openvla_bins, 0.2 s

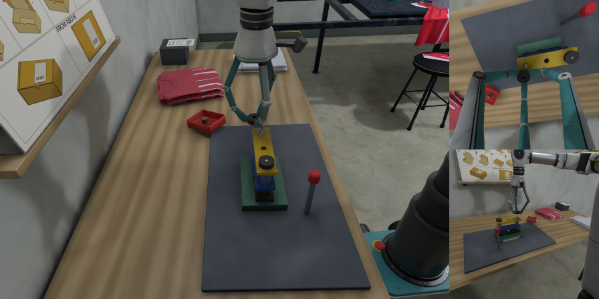R 65 -70 672, 4 76 64, -66 50 -56, 25, tips 0 -20 198, 16 9 198, -16 9 198. Camera 542, -4 -77 -64

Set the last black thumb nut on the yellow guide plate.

129 128 128 128 128 128 15 128 128 128 128 128 128 128 128 128
